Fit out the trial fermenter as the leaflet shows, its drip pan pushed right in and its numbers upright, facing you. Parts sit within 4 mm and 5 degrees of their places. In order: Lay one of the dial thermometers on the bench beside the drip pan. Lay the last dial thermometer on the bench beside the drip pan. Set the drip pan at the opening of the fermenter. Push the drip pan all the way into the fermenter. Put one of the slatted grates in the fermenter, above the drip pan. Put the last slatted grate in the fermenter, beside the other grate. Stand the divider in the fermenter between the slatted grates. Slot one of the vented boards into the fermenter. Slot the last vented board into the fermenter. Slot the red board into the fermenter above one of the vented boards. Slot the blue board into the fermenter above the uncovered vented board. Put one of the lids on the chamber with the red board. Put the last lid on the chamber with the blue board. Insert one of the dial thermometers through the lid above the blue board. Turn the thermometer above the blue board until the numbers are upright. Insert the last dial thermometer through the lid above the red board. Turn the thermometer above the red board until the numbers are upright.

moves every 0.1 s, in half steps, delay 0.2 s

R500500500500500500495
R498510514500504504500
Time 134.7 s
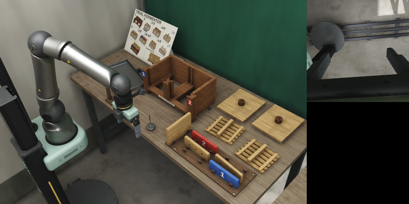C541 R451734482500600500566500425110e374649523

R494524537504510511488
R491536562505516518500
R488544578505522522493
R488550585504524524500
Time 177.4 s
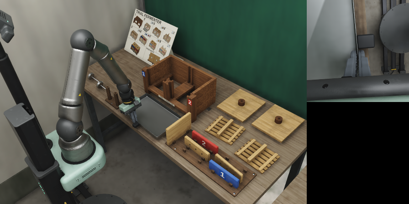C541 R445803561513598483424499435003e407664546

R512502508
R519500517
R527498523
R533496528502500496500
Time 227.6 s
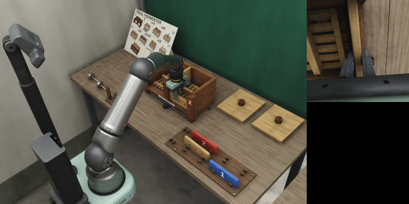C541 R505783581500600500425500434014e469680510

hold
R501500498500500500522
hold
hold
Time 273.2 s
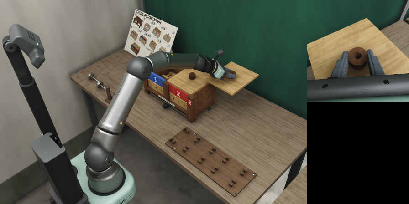C541 R573745582581554520524500403034e463679513

R411472556
R411476556500498500500
R410482558
R408486557e463496514
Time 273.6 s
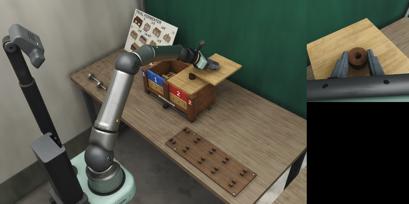C541 R553739594581555521525500403034e453675515

R407490559e464500516
R408494557e464504521
R408498557e463508523
R408500557e464512525
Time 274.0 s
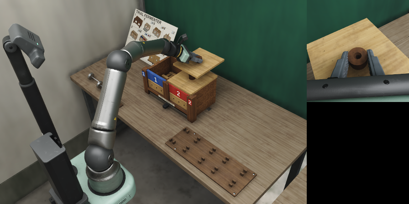C541 R535737605581555521525500403034e446675518

R407500559e466516526
R407500559501498498500
R411504556
R420522549
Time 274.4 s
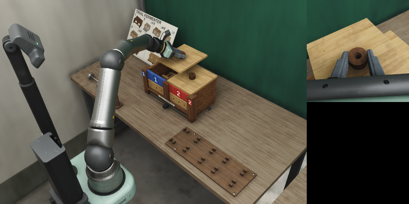C541 R512737619581554521525500403034e437678525

R436544539
R463556523
R488550508
R500532500
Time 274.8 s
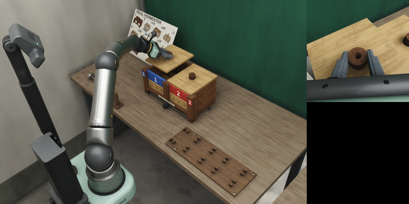C541 R498745628581554521525500403034e431685531

hold
hold
hold
hold
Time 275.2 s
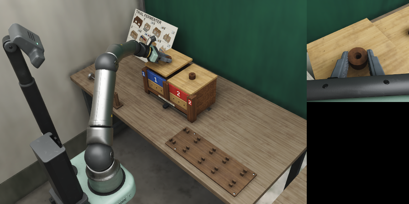C541 R498749628581554522526500403034e431686533

hold
R500510500
R501520503
R501524503
R500522500
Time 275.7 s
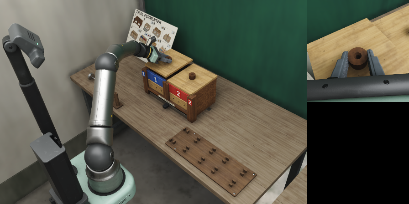C541 R499752628581554522526500403034e431687533

R498520499
R498518499
hold
R500500500
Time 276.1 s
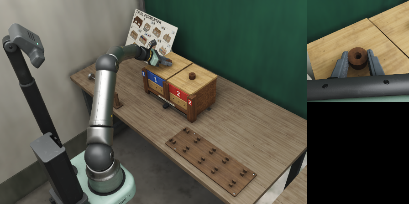C541 R499757628581554521525500403034e430689535

hold
hold
R500500500500500500522
hold
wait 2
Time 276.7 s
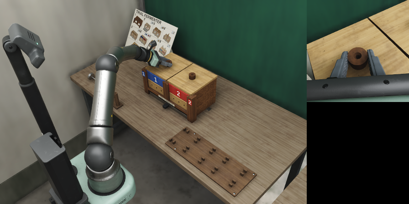C541 R499757628581554521526500403056e430689535

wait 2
R500476500
R500452500
R500446500
R500458500
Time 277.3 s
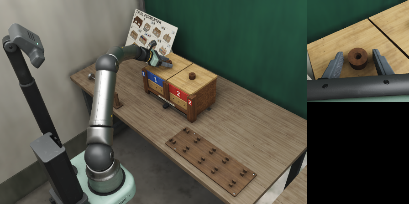C541 R499753628581554522526500403056e430687533

R500474500
hold
hold
hold
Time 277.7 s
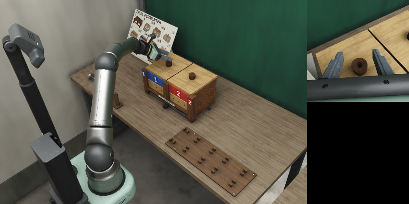C541 R498745628581554522526500403056e431685532

hold
B500503500
B500511500
B500523500
B500535500
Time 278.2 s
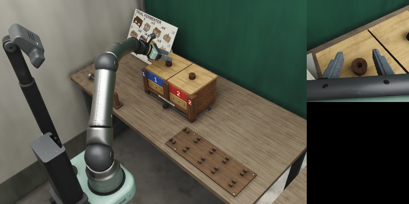C541 R498745628581554521526500403056e429685533

B500545500
B500552499
B500558499
B499563500
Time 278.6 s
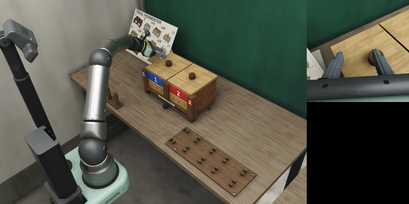C541 R487746641581554522526500403056e417685547

B499565500
B500564499
B500561499
B500556500
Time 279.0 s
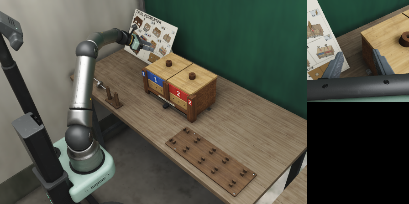C541 R469746661581554521525500403056e398685568

B500549500
B500540500
B500530500
B500519500
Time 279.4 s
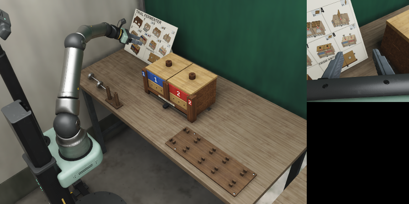C541 R453746679582554521525500403056e384685585

hold
hold
hold
hold
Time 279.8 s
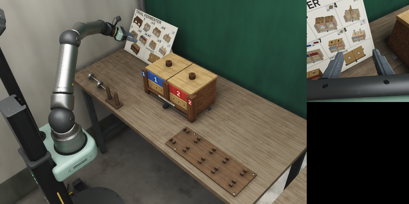C541 R449746684582554521525500403056e381685588

hold
hold
R476514496501506507500
R451528491504512515504
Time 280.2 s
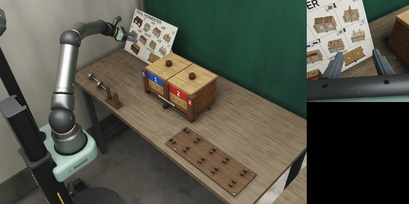C541 R449746684581554521525500403056e381685588

R429540488507518519500
R417546484507522523500
R411550484506524525500
R413548483505526522505
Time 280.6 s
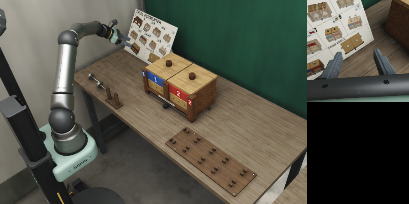C541 R435754681576564514513507401060e377686589

R412548482504528521500
R412548482504528521500
R412550482504528521500
R411548484503528519504
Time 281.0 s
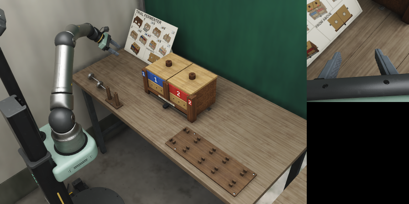C541 R418763678567574503493511401065e373688591

R411548484501530518500
R412548482499530517503
R412546482499530517500
R410546481500530515500
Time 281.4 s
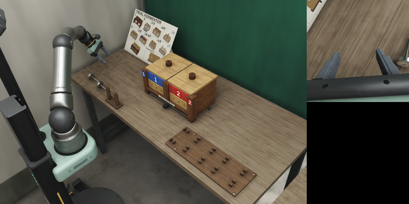C541 R396775674554584489467509406072e367695595

R412548482498532514500
R415544484496530514503e487540518
R433536487496524509500
R454524490498516505500
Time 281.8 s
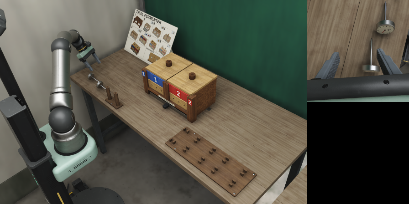C541 R378784670542588478448504415075e363700598

R474512495498508504500
hold
hold
hold
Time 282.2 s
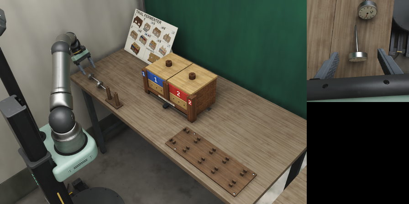C541 R370788668536589473439500421075e361706600

hold
hold
R503500499
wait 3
R502526501500498500500
R503552503500496500500
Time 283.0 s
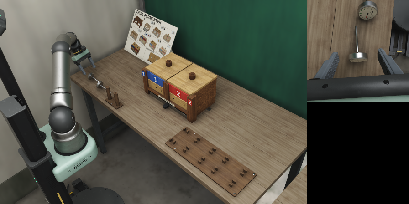C541 R370788668536589473439500421075e362705600

R501562503
R500552500
R500540500
R502526501
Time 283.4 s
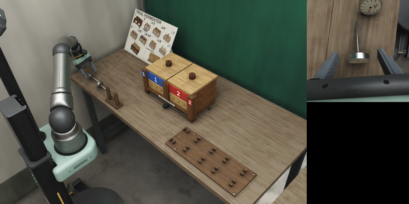C541 R370797669536589473441500420075e361710602

R500512500
hold
R500500500
R502500501500500500460
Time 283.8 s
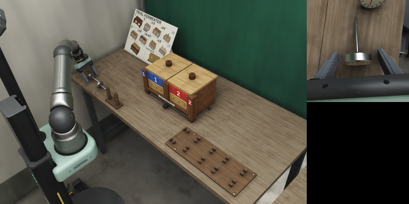C541 R370803669536589473441500420075e361713603

R502500501500500500460
R500500500500500500460
R500500500500500500490
R500500500500500500490
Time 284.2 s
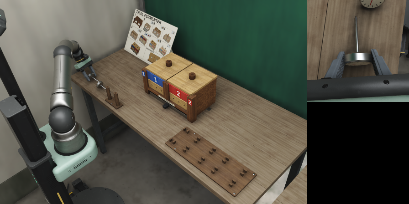C541 R371803669536589473441500420049e361713603

R500500500500500500490
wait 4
R500476500
R505450498502500501500
R531436490508502506500
R558434483515504511500
R572434478519504515500
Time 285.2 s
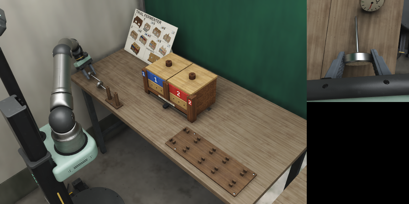C541 R371798669536589474441500419049e361710602

R575436475520504518500e569406444
R579438476519504517500e570420442
R579438476519504517500
R577438476519506517500
